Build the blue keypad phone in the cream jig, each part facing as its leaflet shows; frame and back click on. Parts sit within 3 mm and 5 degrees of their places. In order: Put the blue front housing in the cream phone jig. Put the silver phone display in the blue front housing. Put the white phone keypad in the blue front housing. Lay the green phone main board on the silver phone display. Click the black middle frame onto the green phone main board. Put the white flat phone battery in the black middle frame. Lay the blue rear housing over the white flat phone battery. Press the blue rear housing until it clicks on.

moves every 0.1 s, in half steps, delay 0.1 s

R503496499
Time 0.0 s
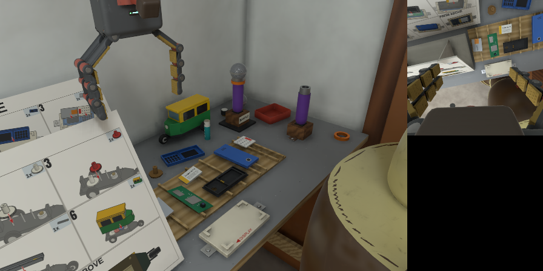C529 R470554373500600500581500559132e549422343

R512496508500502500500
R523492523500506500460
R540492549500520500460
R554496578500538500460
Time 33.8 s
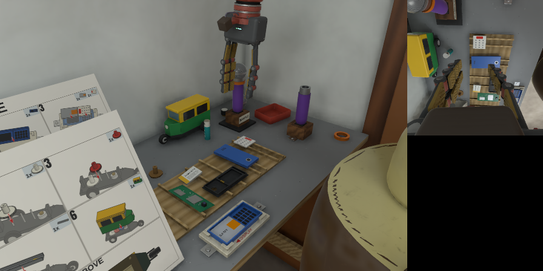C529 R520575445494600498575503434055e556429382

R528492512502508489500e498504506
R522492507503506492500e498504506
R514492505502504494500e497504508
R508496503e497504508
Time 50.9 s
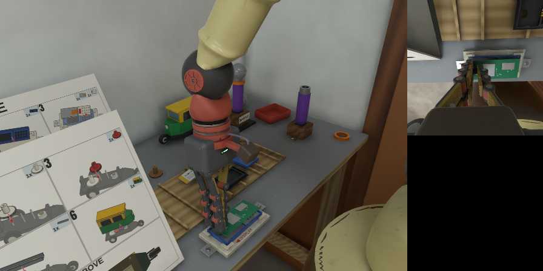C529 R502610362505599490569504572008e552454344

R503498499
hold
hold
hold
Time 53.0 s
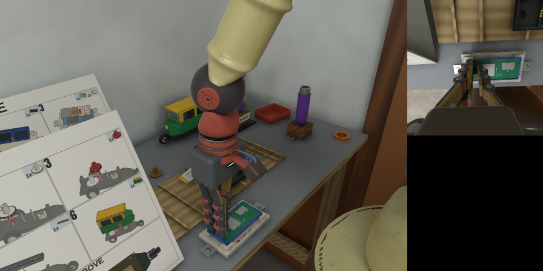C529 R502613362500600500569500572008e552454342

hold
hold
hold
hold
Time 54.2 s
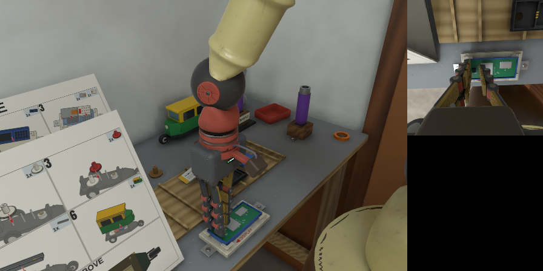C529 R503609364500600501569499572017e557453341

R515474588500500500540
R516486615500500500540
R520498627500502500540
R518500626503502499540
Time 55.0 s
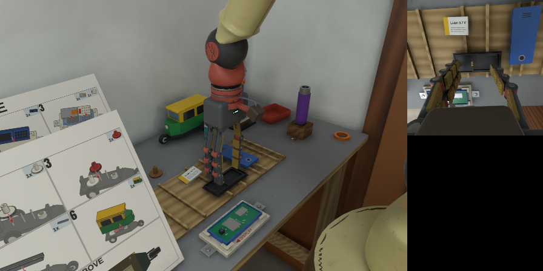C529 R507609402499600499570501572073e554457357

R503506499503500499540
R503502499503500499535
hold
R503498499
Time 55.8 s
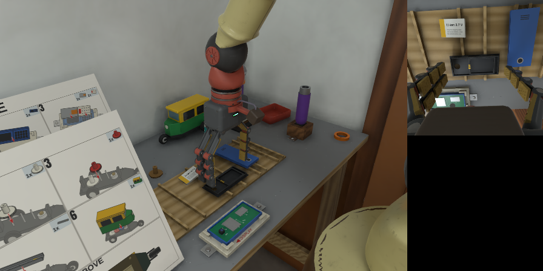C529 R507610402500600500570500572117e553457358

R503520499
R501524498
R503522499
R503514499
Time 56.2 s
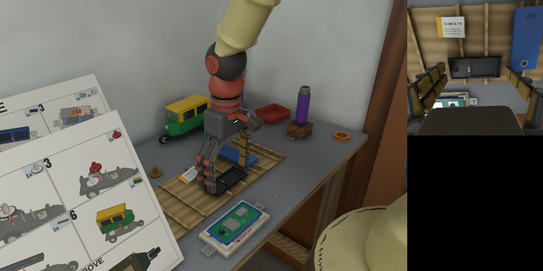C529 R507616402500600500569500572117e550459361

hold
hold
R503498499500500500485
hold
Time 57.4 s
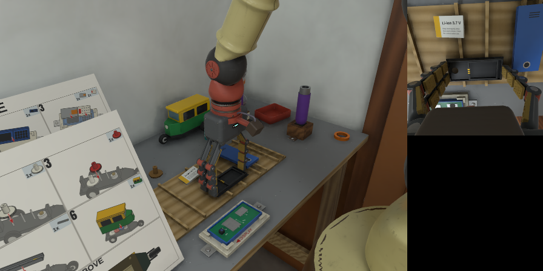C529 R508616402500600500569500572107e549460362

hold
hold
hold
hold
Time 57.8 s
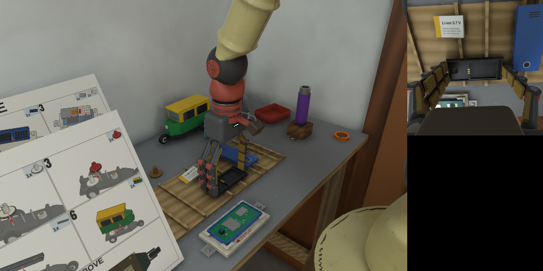C529 R508616402500600499569501572107e549460362

hold
R501482498
R502464497
R503450478
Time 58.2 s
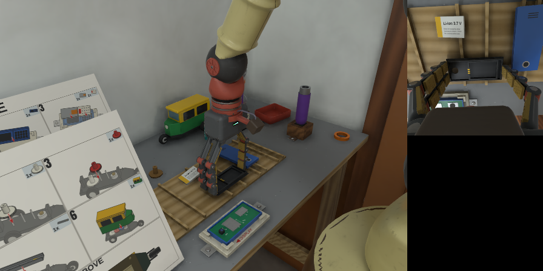C529 R508612401500600500569501572107e552458359

R507450454498500499500
R507466425495500497500
R507484404492500497500
R507498394489500498500e518496459
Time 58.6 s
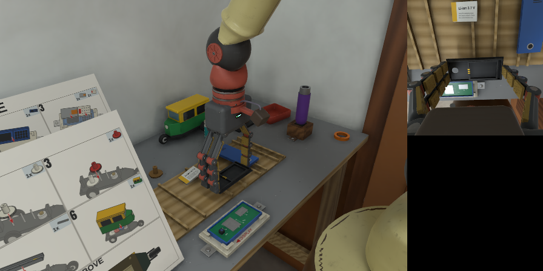C529 R509606387501600498569500572107e558454348

R509502395489500498500
R509512412491500499500
R507520437493500500500
R505524467
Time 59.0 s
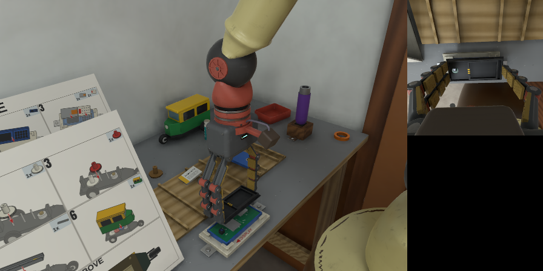C529 R510610368503600493569503572107e560454343

R502520489
R502510497
hold
R504498498
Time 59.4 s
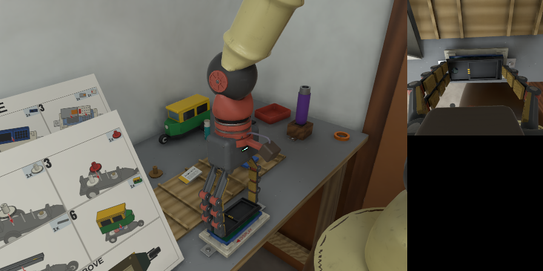C529 R510612368503600492569504572107e558455344

R503498499
hold
hold
hold
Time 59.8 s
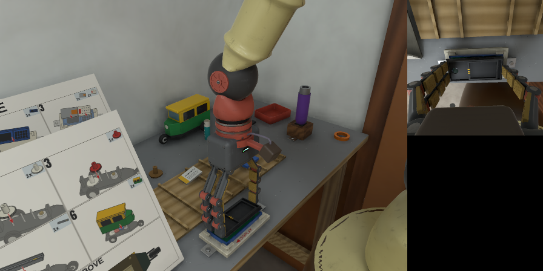C529 R510612368503600492569504572107e558455344

R503502499
R504506501501500498500
R504506501
R503504499
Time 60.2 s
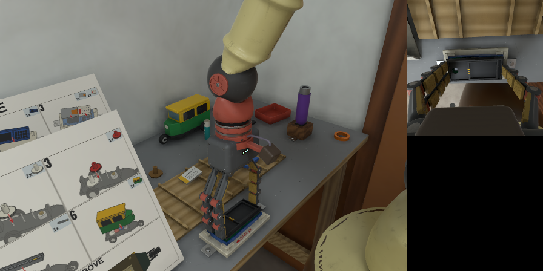C529 R511613368504600493569503572107e556455345

R503500502
Re500510500
R503500502503500499500
R502502501507500497500
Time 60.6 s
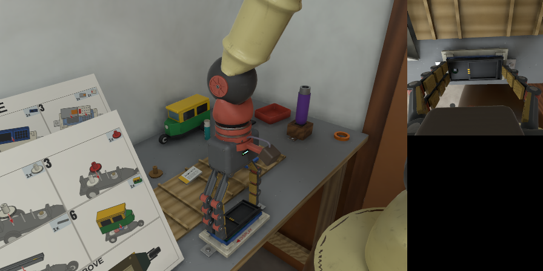C529 R511614368504600493569502572107e556456345

R500502500511500502500
R503502499512500508500
R504500501507500507500
R503500499
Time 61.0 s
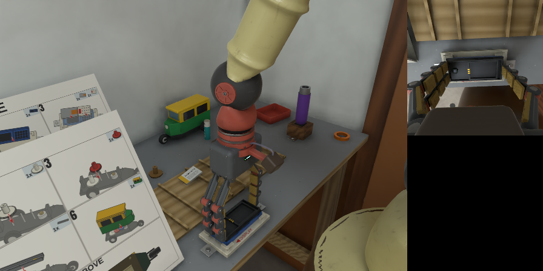C529 R511615368500600500569500572107e558455343

R502500501500500500500
hold
hold
R503506499
R502512497
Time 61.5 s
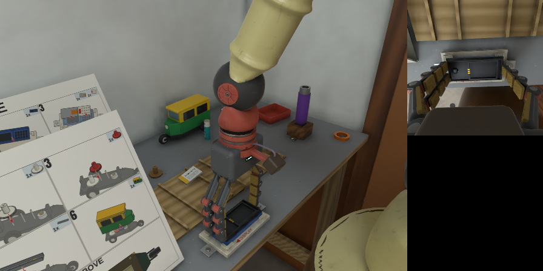C529 R511615368500600500569500572107e558455343

R502518497
R502524497
R503524499
R503524499
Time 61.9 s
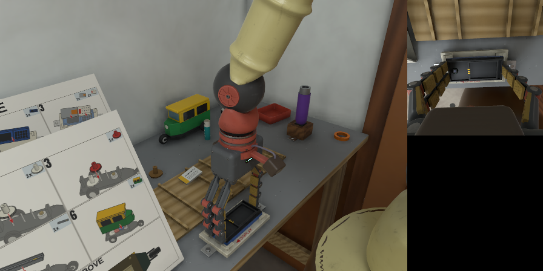C529 R511615368500600500569500572107e557456343

hold
hold
R503514499
R504504498
R504496498
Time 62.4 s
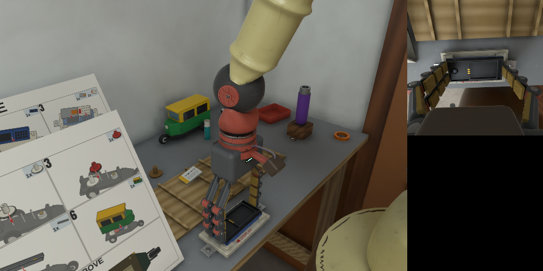C529 R511615368500600500569500572107e557456343

R503490499
hold
R503492499
hold
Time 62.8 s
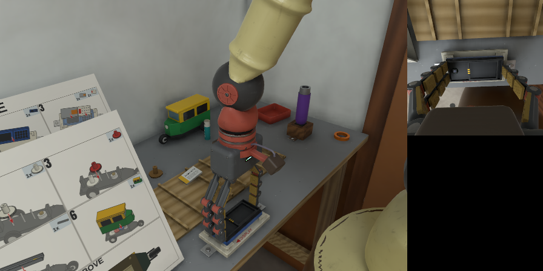C529 R511614368500600500569500572107e558455342

hold
R503500499
R503504499500500500510
R503502499500500500507
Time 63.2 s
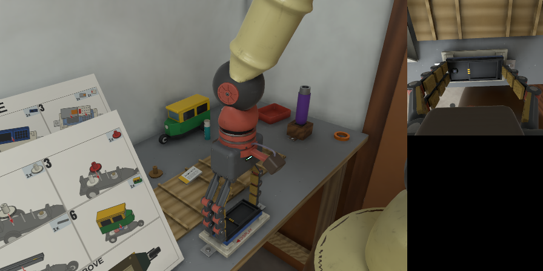C529 R511615368500600500569500572107e558455343

hold
hold
hold
hold
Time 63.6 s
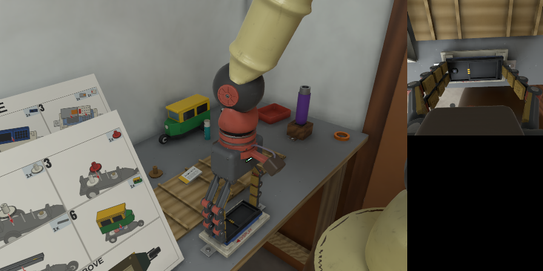C529 R511615368500600500569500572113e558455343

hold
hold
R501484498
R499470502500498500460
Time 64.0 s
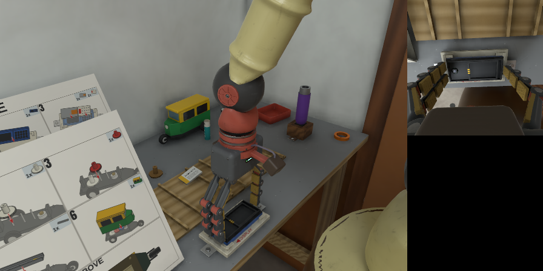C529 R511614368500600500569500572114e559455342

R493458514503484499460
R484458530502466497460
R468470551504444493500
R456486569507426490460
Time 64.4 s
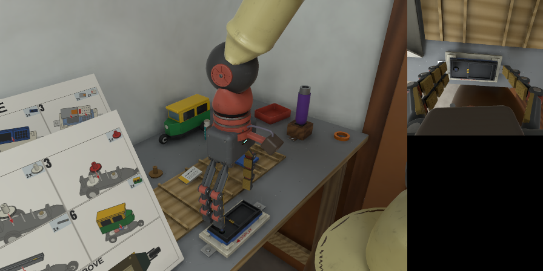C529 R507606374502600502550497587105e561454341

R451496576506418487460
R450498577503416488460
R451498576502416487460
R454496575503416485464
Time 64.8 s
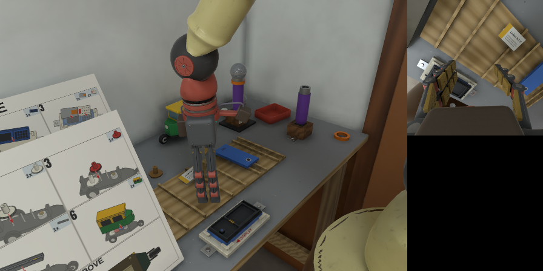C529 R494606392509599508482494598065e548458350

R452498574503418485500
R454502571503422485500
R466508557501440488500
R481510538500462493500
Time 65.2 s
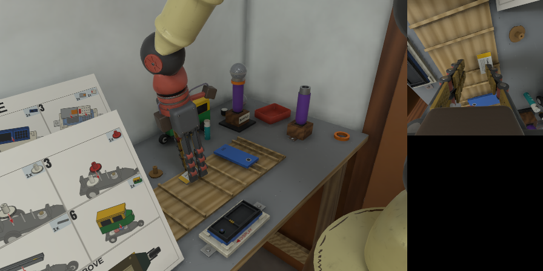C529 R485608404514598513439498579043e538463357

R493506517502480497500
R498500506503492499500
hold
hold
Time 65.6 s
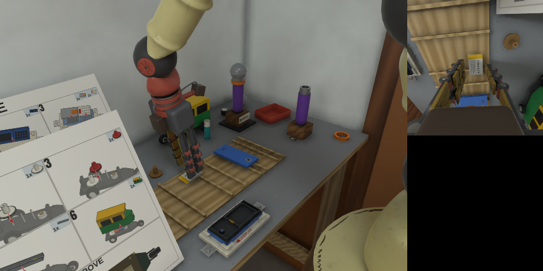C529 R484609407514598515432499573043e536465358

hold
R503504502498500499500
R505510503
R505518503
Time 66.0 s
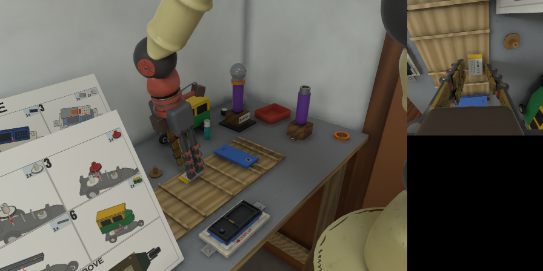C529 R484610407515598515432500573043e535465359

R507524504499498502500
R507520504
R505512503
R503504499
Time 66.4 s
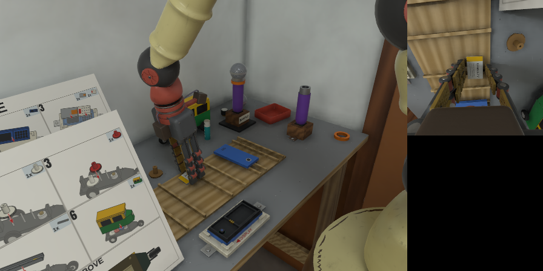C529 R485615408514598514431500572043e533467361

hold
hold
R503496499500500500486
hold
hold
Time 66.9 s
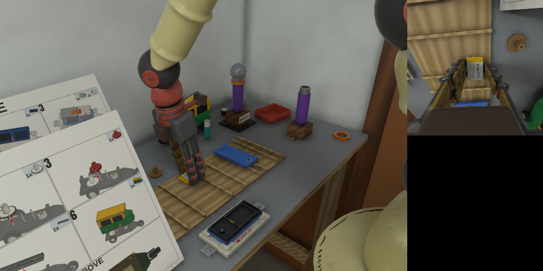C529 R485615408514598514431500572042e533467361

hold
hold
hold
hold
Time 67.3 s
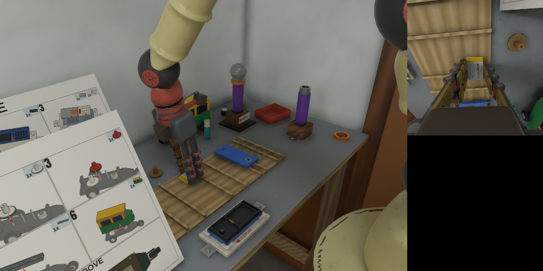C529 R485615408514598514431500572033e533467362

R503498499500500500494
hold
hold
R499484497
R500470493
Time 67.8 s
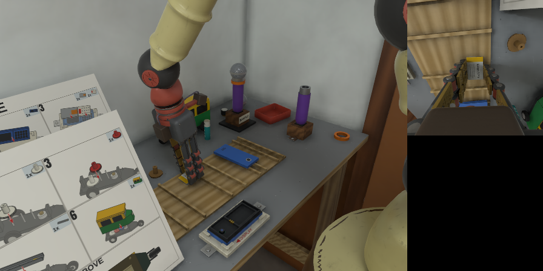C529 R485615408515598514431500572033e533467361

R511458476499500502500
R526456457496500502500
R547468435492498502500
R563484417487498501500
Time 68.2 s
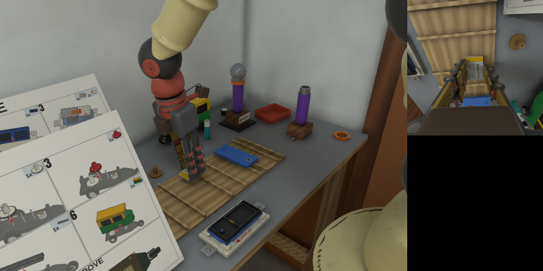C529 R488607402513598513431500572033e542461354

R572494411486498503500
R573498410486498503500
R575502411487496501500
R570504415487496501500
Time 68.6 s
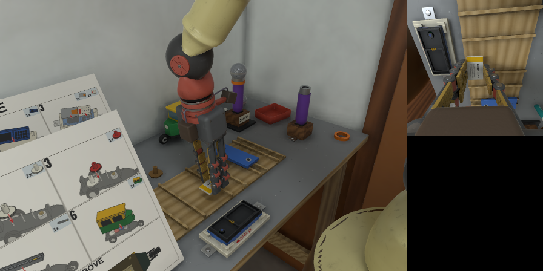C529 R503606383512599505429505571033e555456345

R554506435487498501500
R538510458
R521508480496500499500
R508504491
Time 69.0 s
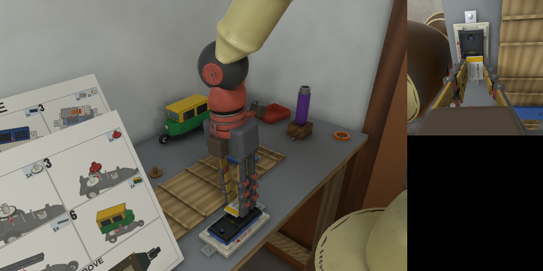C529 R513608371511599499428509569033e560455342

hold
hold
hold
R503500499
R501504498
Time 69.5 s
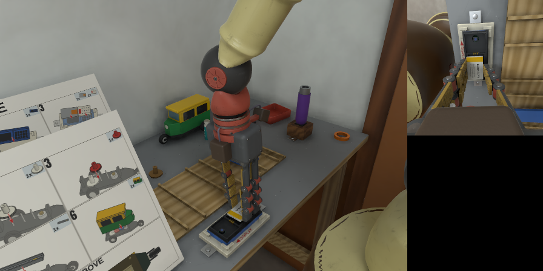C529 R514609371511599498428509569033e559455342

R501506498
R501506498
R498502499
R497498498497500501500
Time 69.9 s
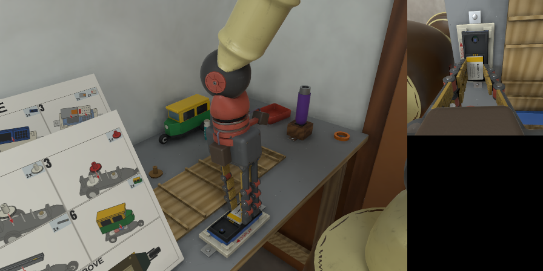C529 R513611371511599498428509569033e558456343

R498500499494500505500
R499500502495500511500
R502500501502500516500
R501502498510500514500
